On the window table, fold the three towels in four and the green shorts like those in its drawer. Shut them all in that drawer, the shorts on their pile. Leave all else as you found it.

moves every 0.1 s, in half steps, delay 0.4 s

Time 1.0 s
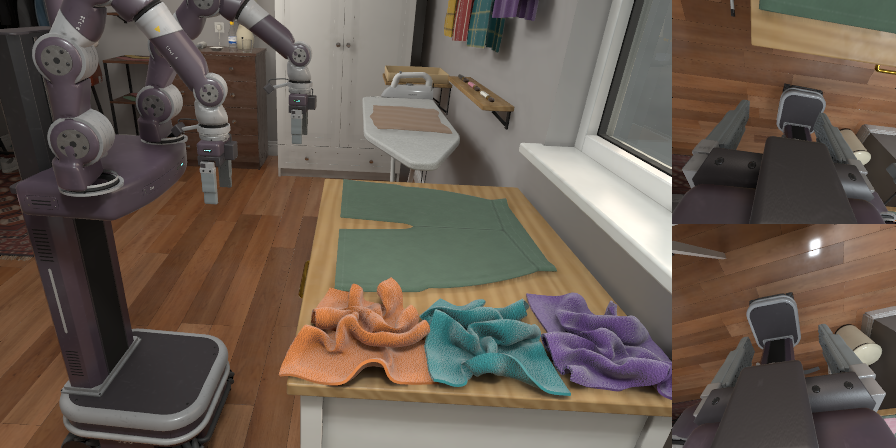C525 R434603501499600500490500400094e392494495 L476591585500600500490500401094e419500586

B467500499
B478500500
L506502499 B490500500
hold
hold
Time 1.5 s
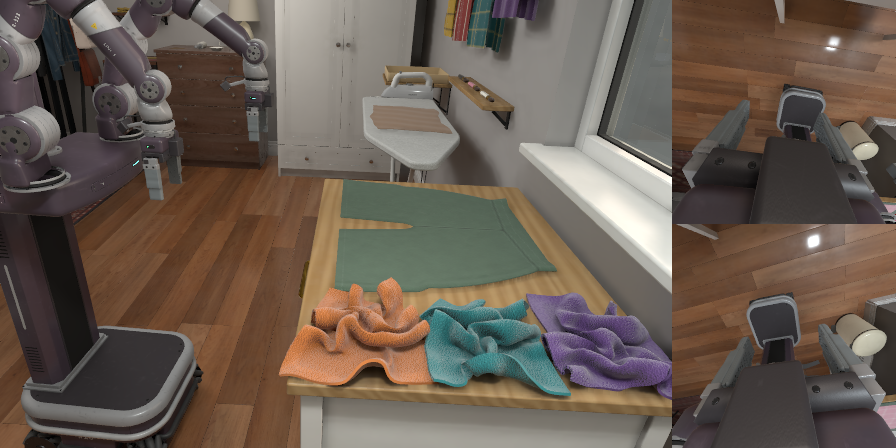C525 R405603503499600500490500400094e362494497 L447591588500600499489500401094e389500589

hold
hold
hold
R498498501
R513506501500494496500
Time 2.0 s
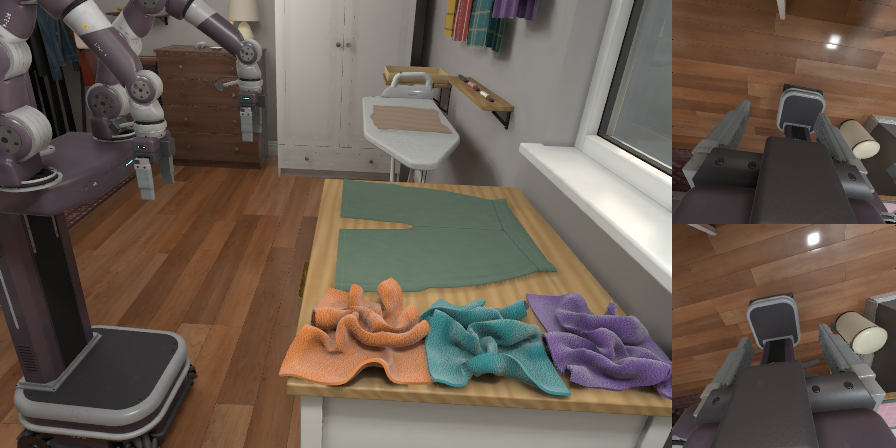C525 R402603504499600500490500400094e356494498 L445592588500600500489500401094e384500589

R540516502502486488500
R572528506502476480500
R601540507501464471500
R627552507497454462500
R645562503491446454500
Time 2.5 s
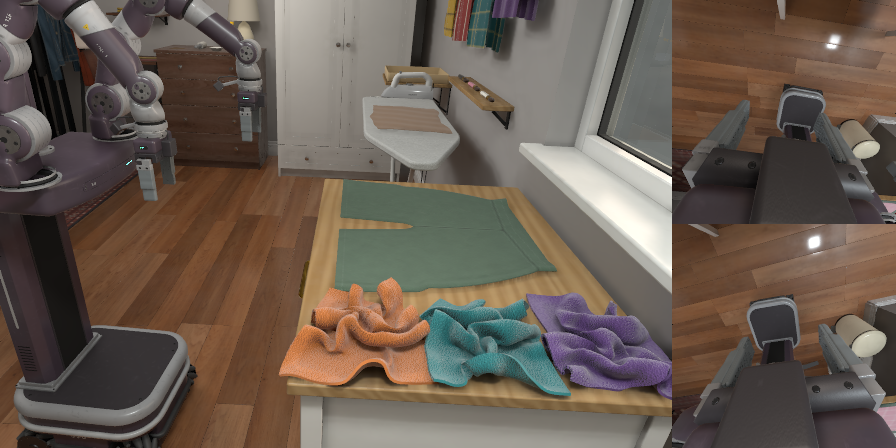C525 R404604504501600500493500400094e357494498 L444591588500600500489500401094e384500589

R654568499483442446500
R654572493475440441500e598586501
R644572486465440439500
R627570476456444438500
R603566476450450439500
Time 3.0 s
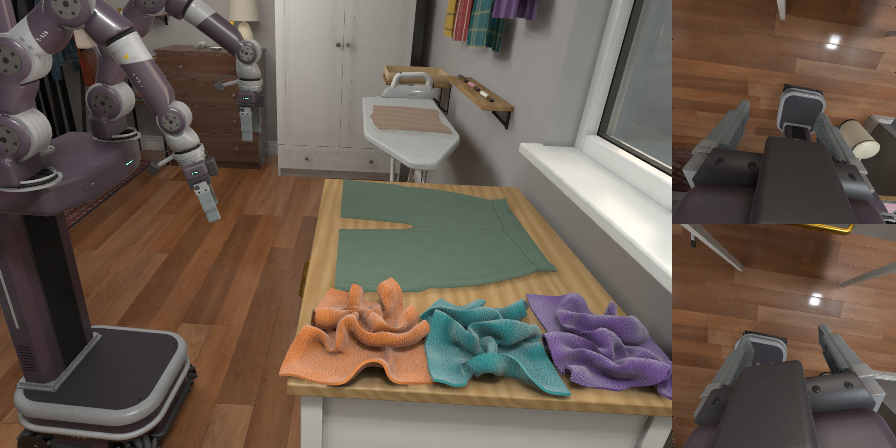C525 R437618505531595503533492406094e376504499 L444591588500600500489500401094e384500589

R578558473445456443500
R553550471445466447500
R529540472448474455500
R511530476453482461500
R503522481461488471500
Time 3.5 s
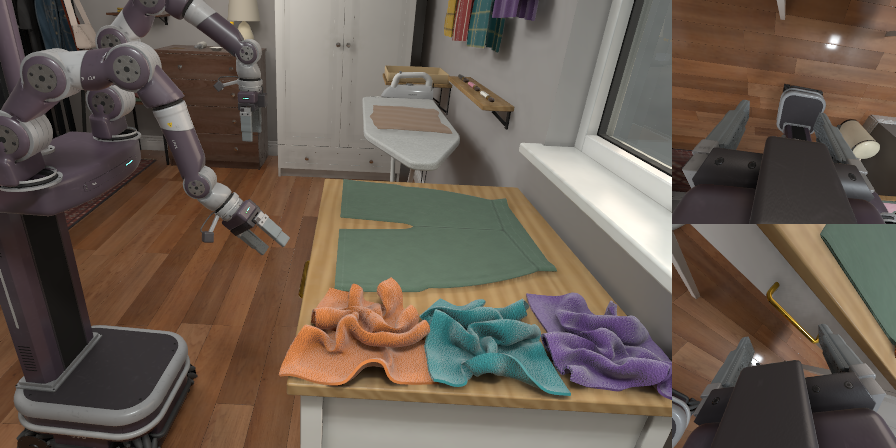C525 R471639500574567501557438446094e400532499 L444591588500600500489500401094e384500589

R497514488472492480500
R495506493485496489500
hold
hold
hold
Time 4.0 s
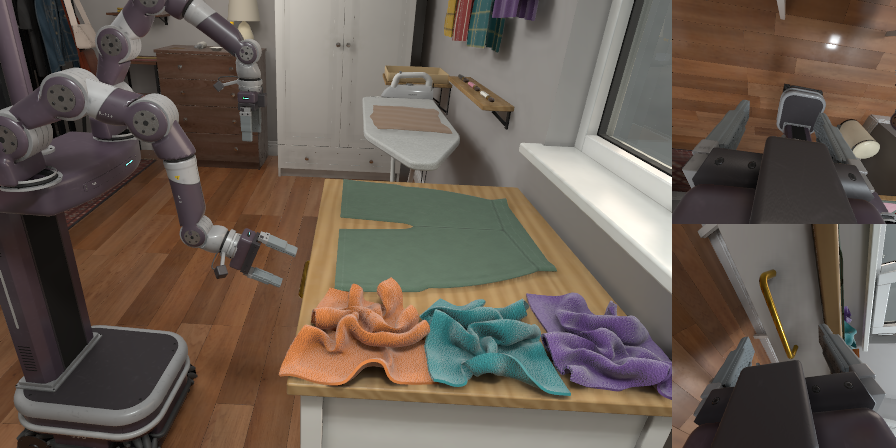C525 R478648494593538495537408490094e407558497 L444591588500600500489500401094e383500589

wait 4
R517506499499500498473
R537516499499502498460
R543520499500502500464
R544518501500500500486
R545516498
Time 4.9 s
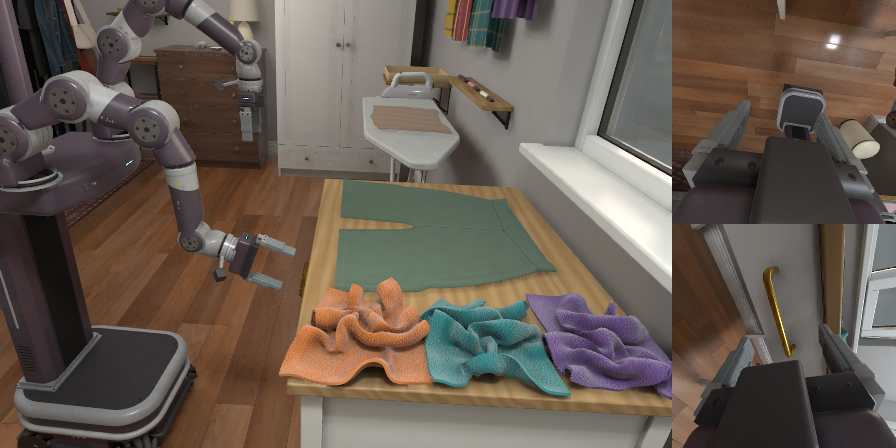C525 R478649494594535495534406494094e407561496 L444591588500600500489500401094e384500589

R540514498
R523508499
R506500499
hold
R497498499500500500460
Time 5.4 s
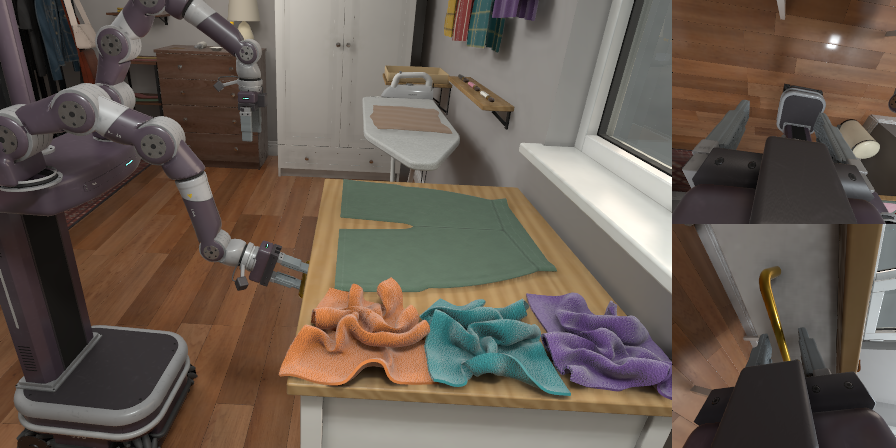C525 R491654493594534494533406494040e409570496 L444591588500600500489500401094e384500589

hold
R500498500
hold
hold
hold
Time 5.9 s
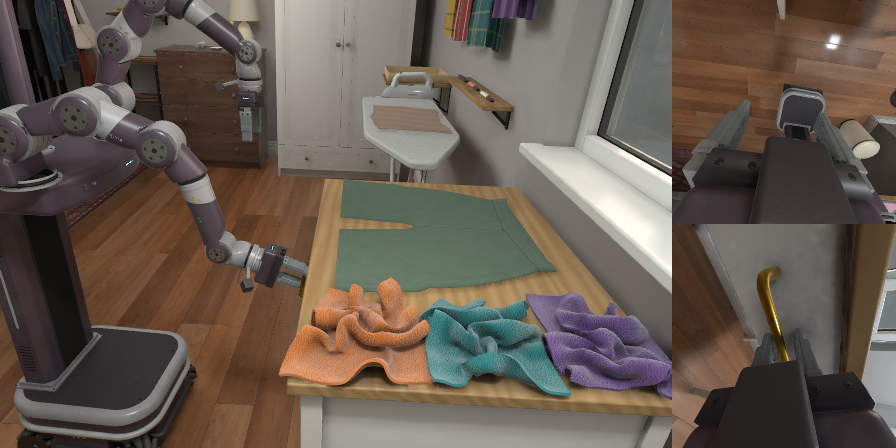C525 R492655493594534494534406494016e410572496 L444591588500600500489500401094e383500589

R489492500
R472494501
R449494502
R425494504
R419496504
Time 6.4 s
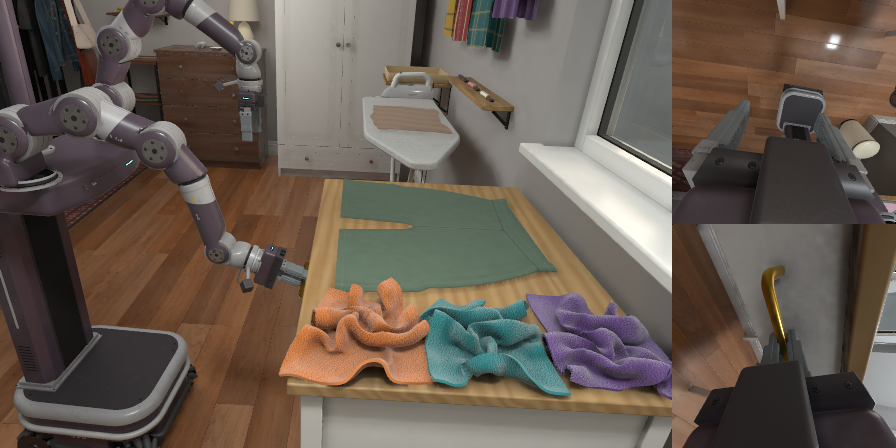C525 R492656493594535494534406496012e410572496 L444591588500600500489500401094e383500589

R424498504
R425500504
R425500504
R424502504
R424502504
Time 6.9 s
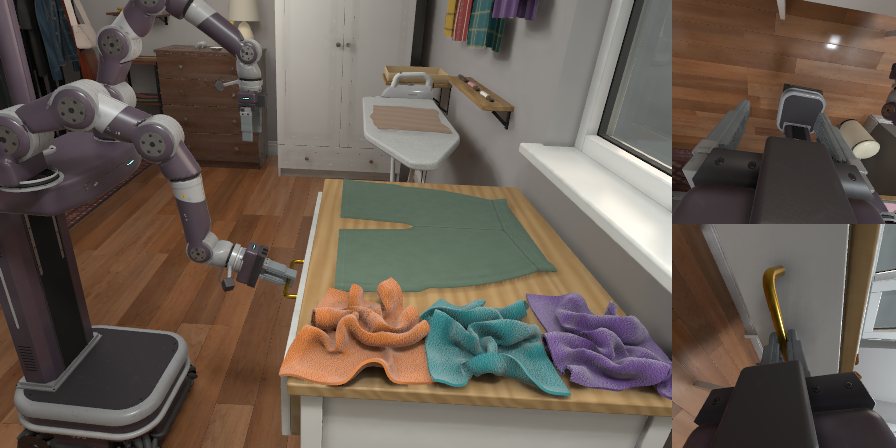C525 R480655494594534494533406496013e408569497 L444591588500600500489500401094e383500589

R424504504
R424504504
R424504504
R424506504
R422506505
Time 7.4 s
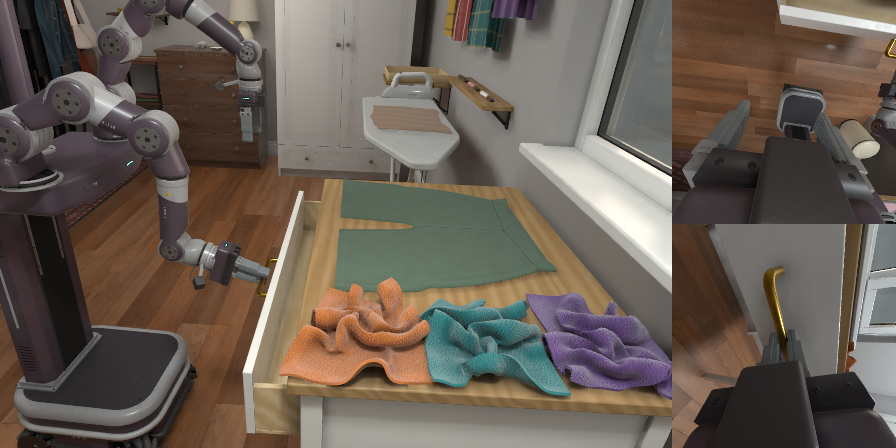C525 R463655495594533494533406496013e406567498 L444591588500600500489500401094e383500589

R422506505
R422508505
R424508506
R428508505
R435508506
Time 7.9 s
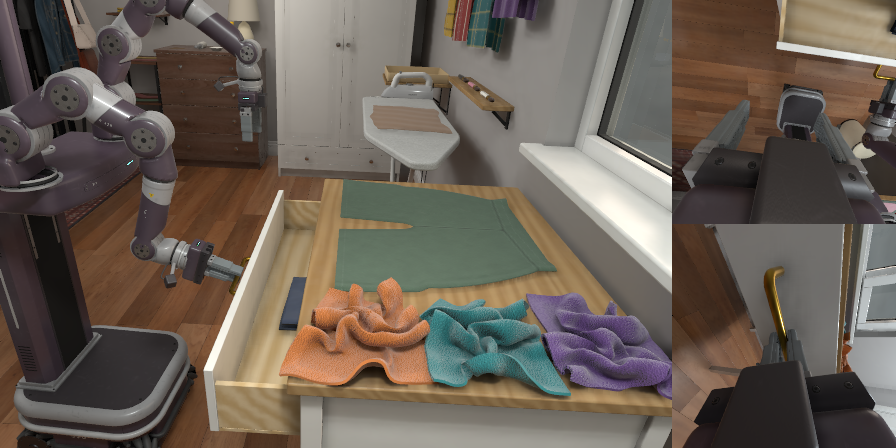C525 R447654496595532494532405496013e403568500 L444591588500600500489500401094e383500589

R446508506
R459508505
R471508504
hold
hold
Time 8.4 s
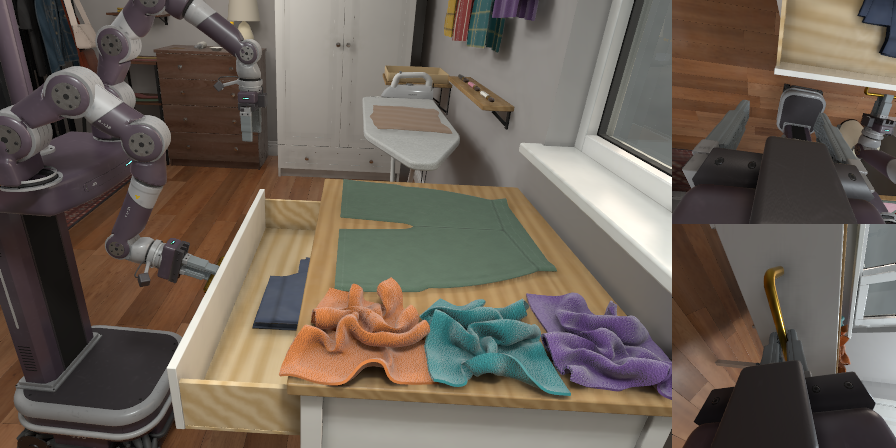C525 R432654496595532493531405496013e400571503 L444591588500600500489500401094e383500589

R476508504
R469508504
R466510506
R467510505
R474510505
hold
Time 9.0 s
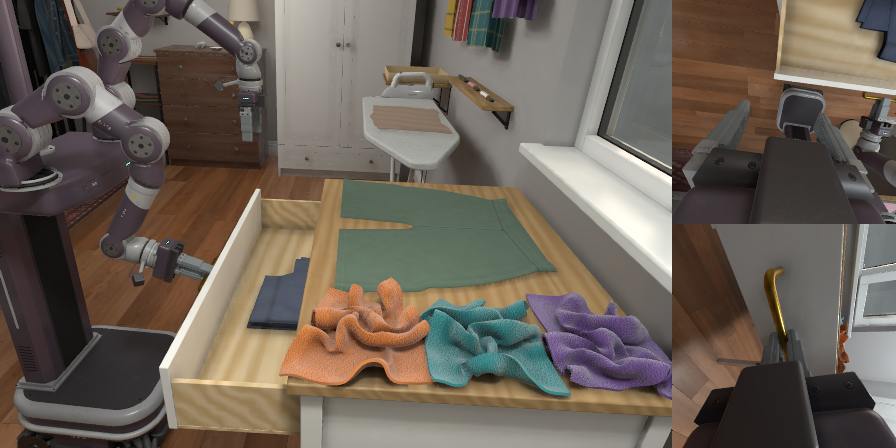C525 R430654496595531493531405496012e399572504 L444591588500600500489500401094e384500589

hold
B496500500
B483499500
B468498500
B457498500
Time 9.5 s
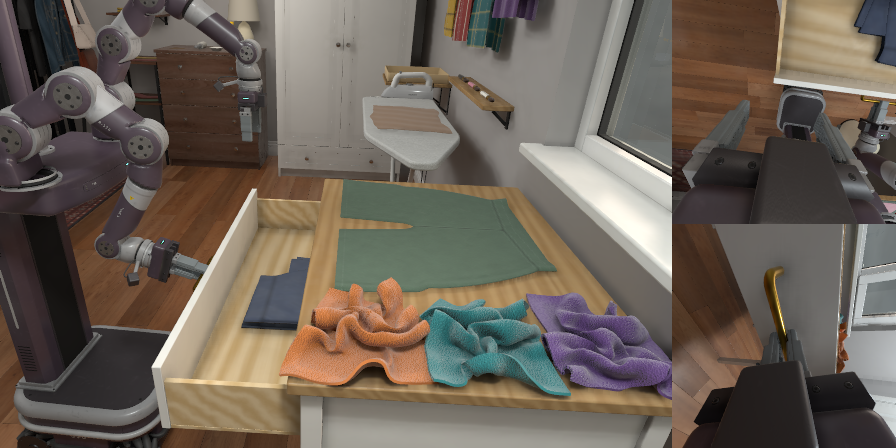C525 R427654497595531493531405496012e398573504 L444591588500600500489500401094e384500589

B455498499
B462498499
B477499500
hold
hold
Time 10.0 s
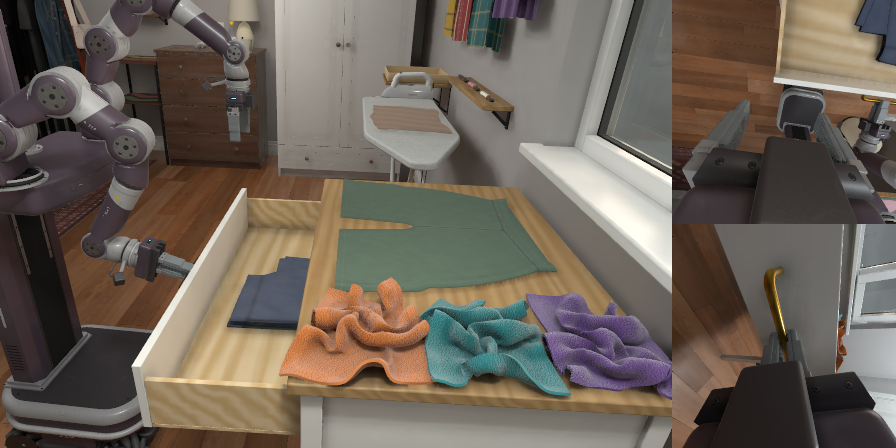C525 R416654497595531493531405496012e386573505 L432591589500600500489500401094e371500590

hold
hold
hold
hold
hold
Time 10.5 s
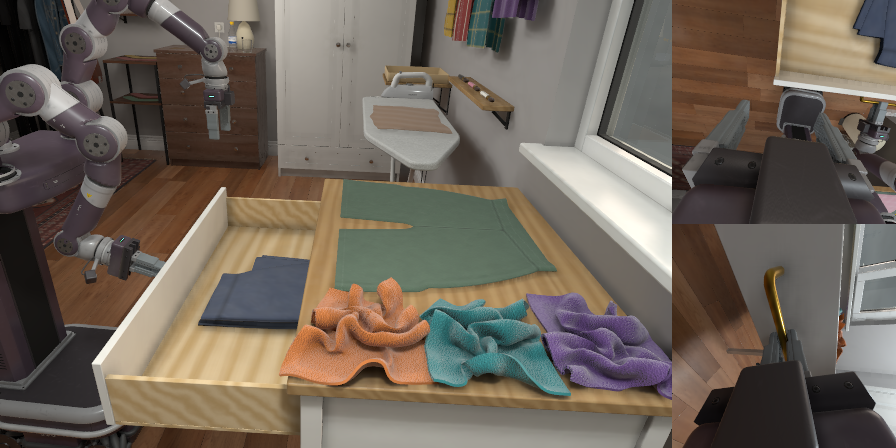C525 R402654498595532493532405496012e375573506 L421591589500600500489500401094e361500590

R500500500500500500500
hold
B502500500
B504500500
B505500500
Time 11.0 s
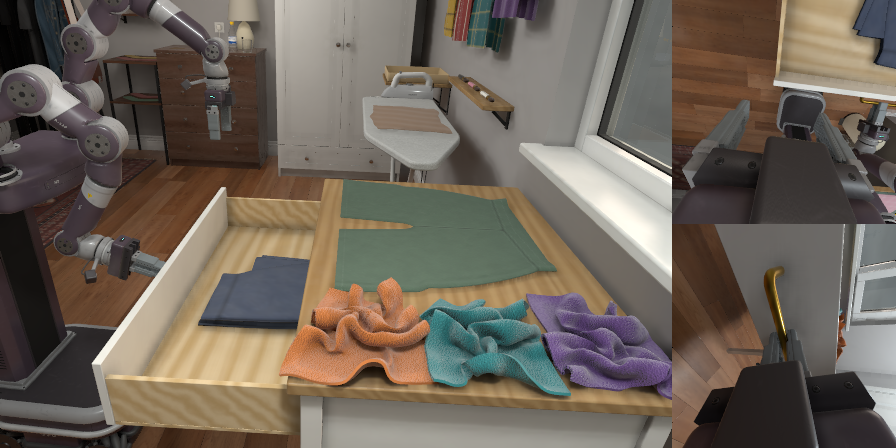C525 R402654498595532493532405496012e375573506 L421591589500600500489500401094e361500590

B506500500
B507500500
B509500500
B510501500
B510501500
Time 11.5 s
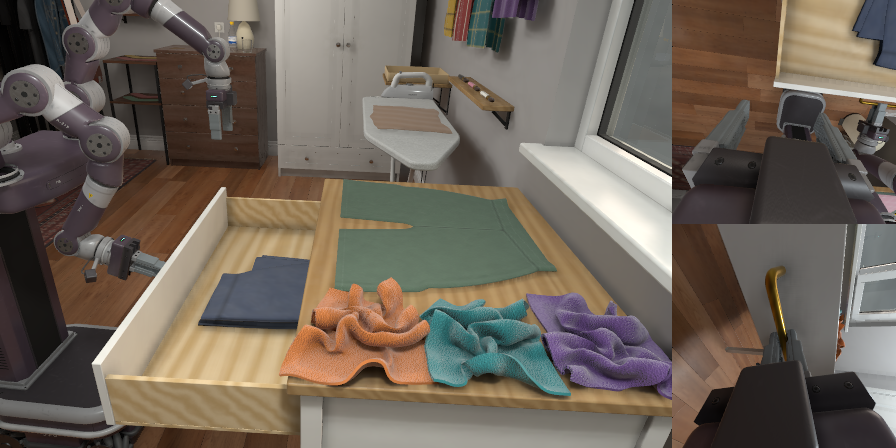C525 R402654498594532493532405498012e376573506 L423591589500600499489500401094e362500590

B510500500
B510500500
B510501500
B510501500
B510500500
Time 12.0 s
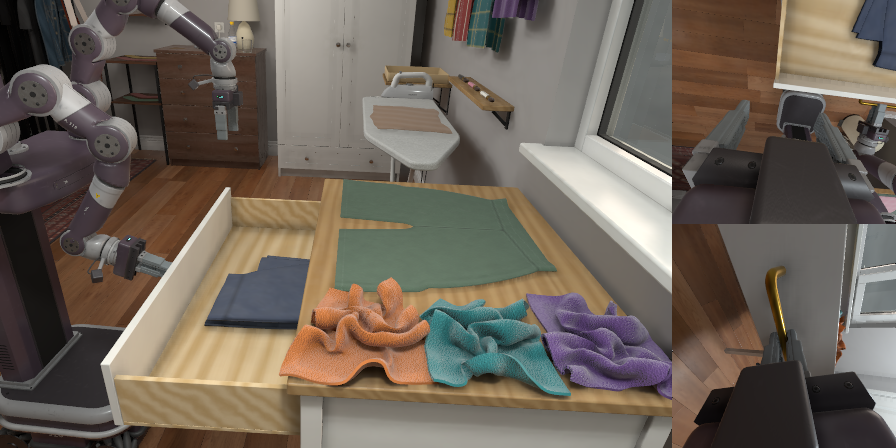C525 R407654498594532493532405498012e381573506 L427591589500600499489500401094e367500590

B509500500
B508500500
B506500500
B505500500
B504501500
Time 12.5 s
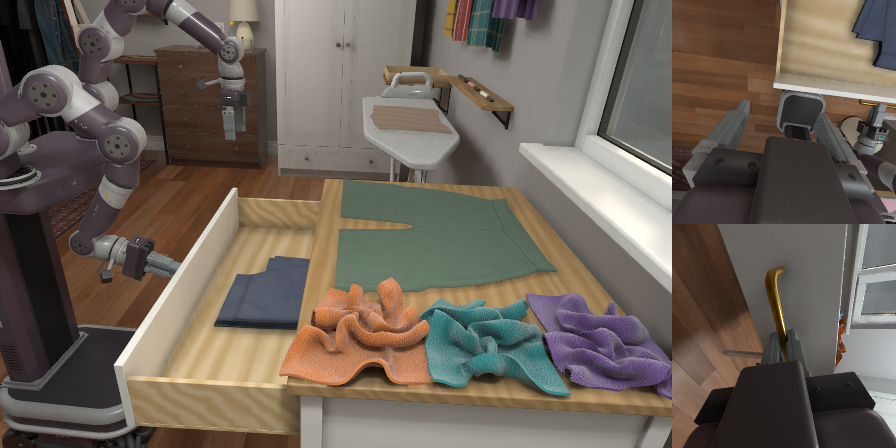C525 R412654497594532493532405498012e386574506 L433591589500600499489499401094e373500590

B503501500
hold
B501500500
B502500500
B503500500
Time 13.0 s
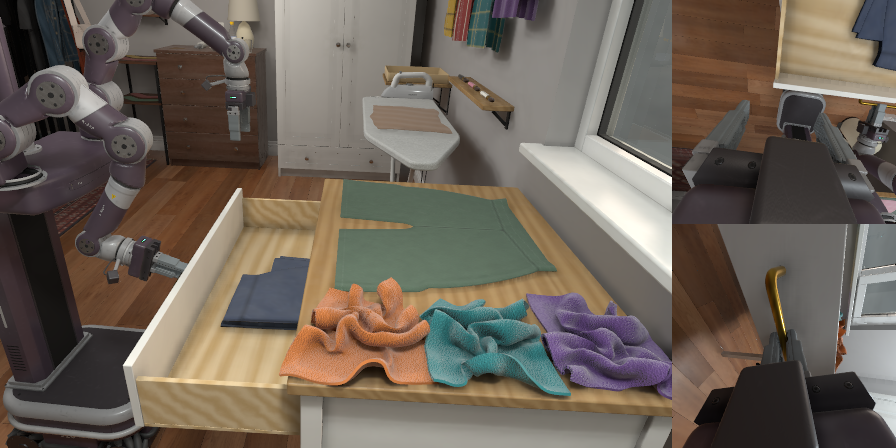C525 R415654497594532493532405498012e389574506 L436591588500600499489500401094e376500590

B504500500
B505500500
B506500500
B507500500
B508500500
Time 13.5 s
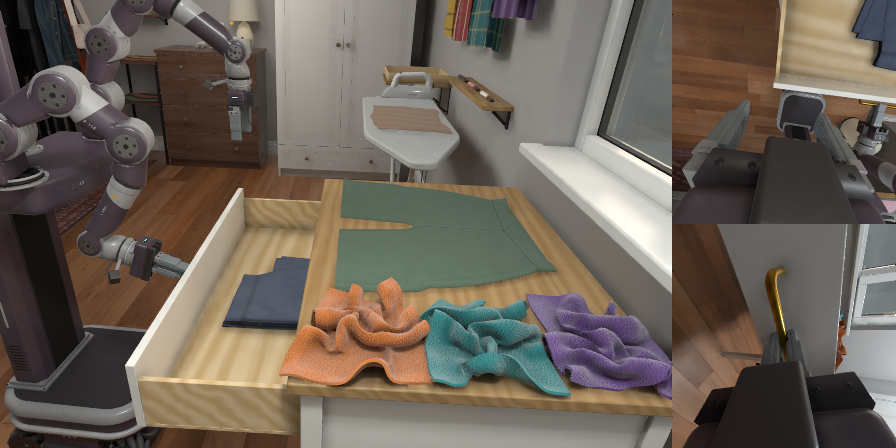C525 R416654497594532493532405498012e391574506 L437591588500600499489499401094e377500590

B508500500
B509501500
B510501500
B510500500
B510500500
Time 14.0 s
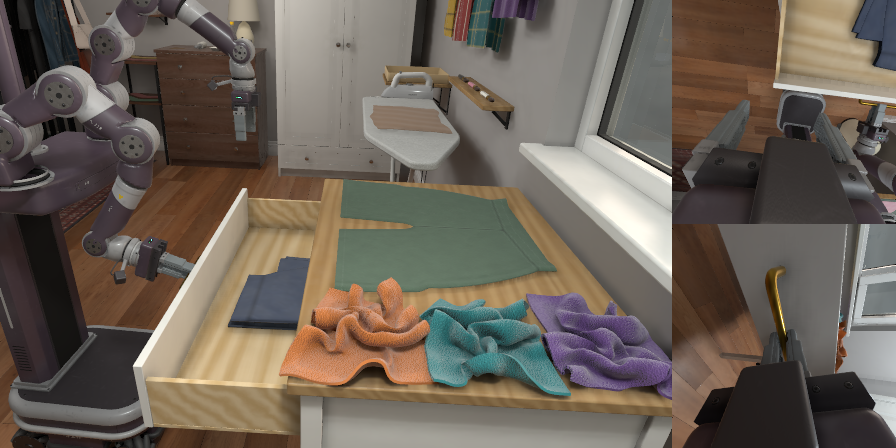C525 R420654497594532493532405498012e394574505 L440591588500600499489499401094e380500589

B511501499
B511501499
B510500500
B509500500
B509500500
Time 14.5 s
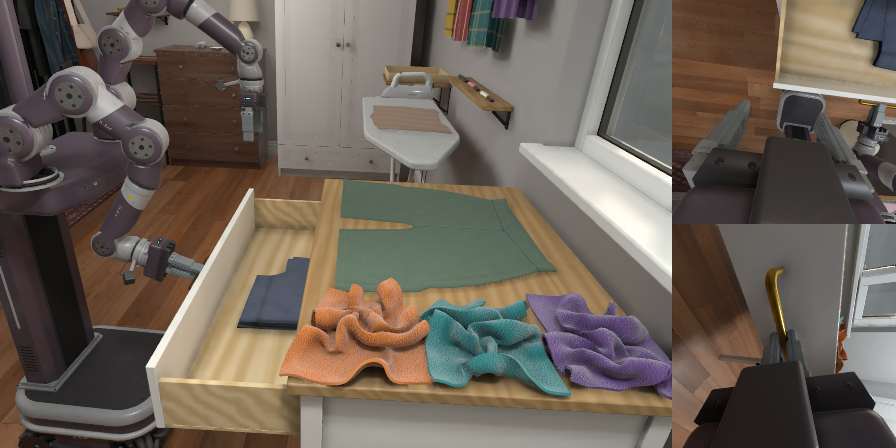C525 R425654497594532493532405498012e399574505 L446591588500600499489499401094e386500589

B509500500
B508501500
B507501500
B506500500
B505500500
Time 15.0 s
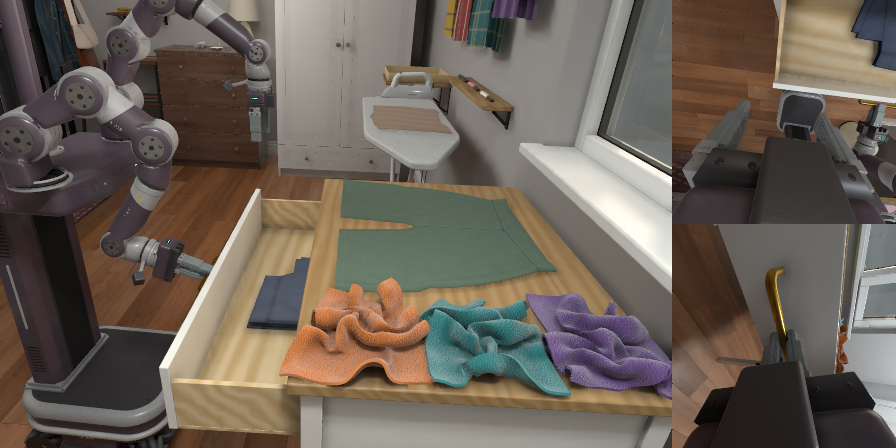C525 R431654496594532493532405498012e405574505 L451591587500600499489499401094e391500589

B503500500
B502500500
hold
hold
B502500500
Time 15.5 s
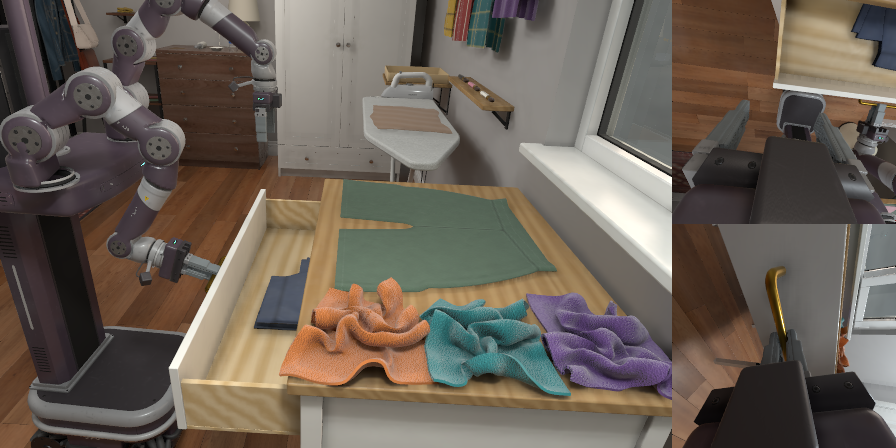C525 R434654496594532493532405498012e408574504 L455591587500600499489499401094e395500588

B503500500
B504500500
B505500500
B507500500
B508501500
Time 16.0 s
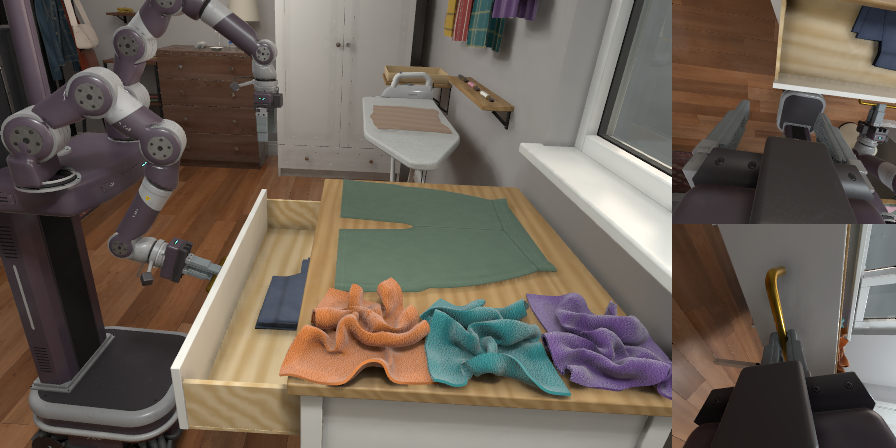C525 R435654496594532493532405498012e409574504 L456591587500600499489499401094e396500588

B508501500
B509500500
B510500500
B510501500
B510501500
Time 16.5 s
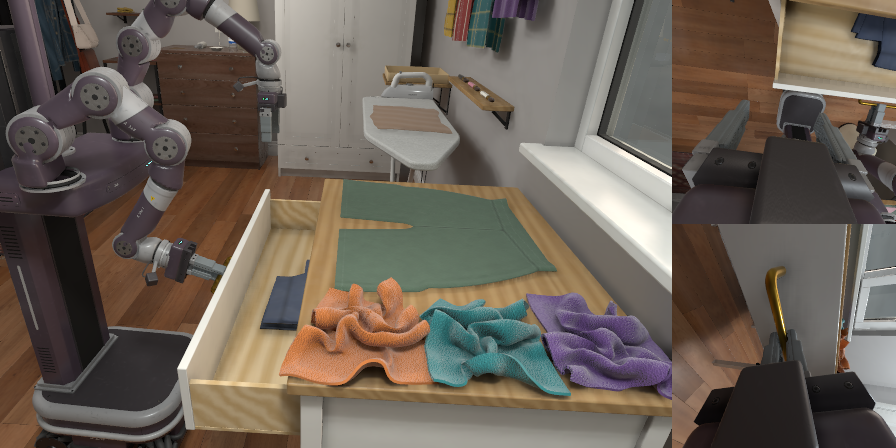C525 R438654496594532494532405498012e412574504 L459591587500600499489499401094e399500588

B510500500
B510500500
B510500500
B510501500
B509501500
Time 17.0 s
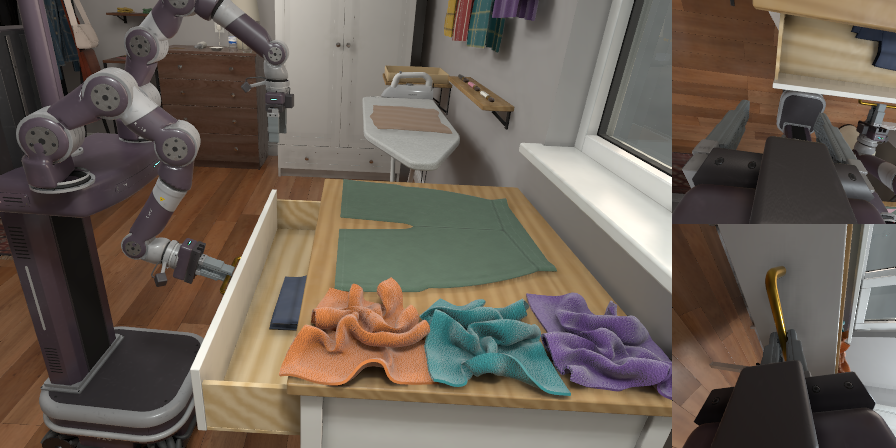C525 R443654496594532494532405498012e418574504 L464591587500600499489499401094e404500588

B508500500
B507500500
B507500500
B506500500
B504500500
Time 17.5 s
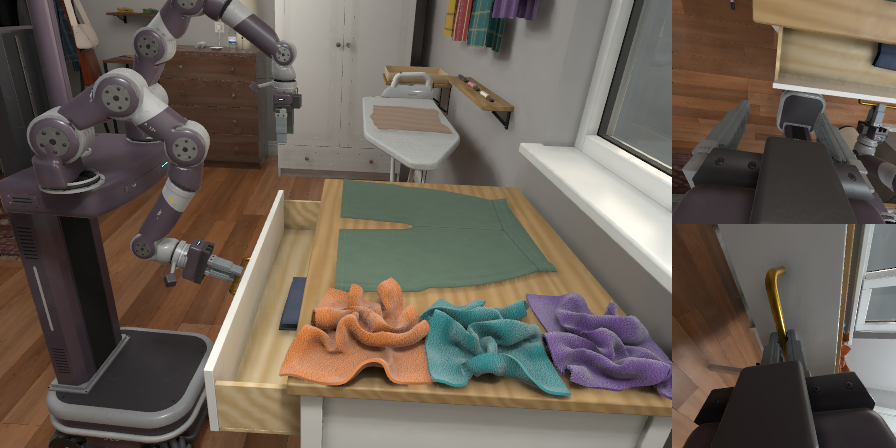C525 R449654495594532494532405498012e423574504 L470591586500600499489499401094e409500588

B502500500
B501500500
hold
B502500500
B503500500
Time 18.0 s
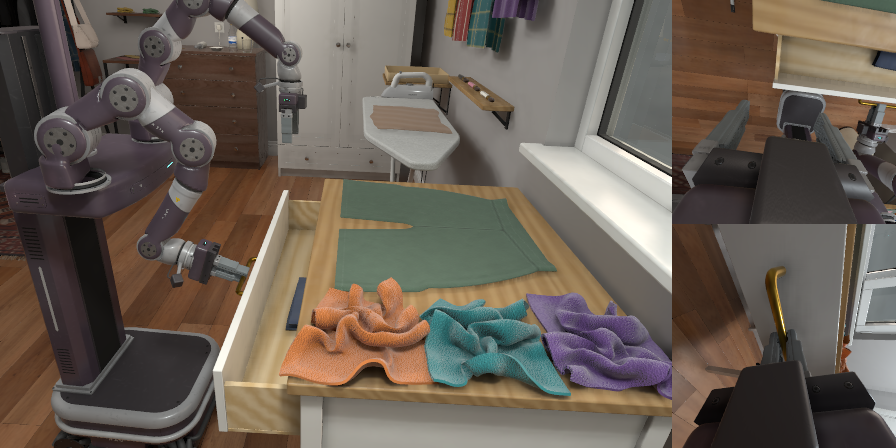C525 R452654495594532494532405498012e426574503 L473591586500600499489499401094e413500587

B504500500
B505501500
B506501500
B507500500
B508500500
